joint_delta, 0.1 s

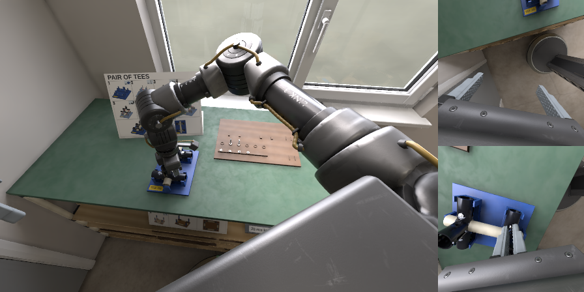R joints 94 2 -113 91 -67 4 92, 496 -31 95, 0 0 -100, -100 6 0, 9. L joints 136 42 -120 127 -73 28 -69, 420 291 334, 0 0 -100, -87 -50 0, 110. Torso joints 764. Base. Camera 119 -32 655, 57 -27 -77, -43 -90 0

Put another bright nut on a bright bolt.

R497500498498502498496497 B500500500
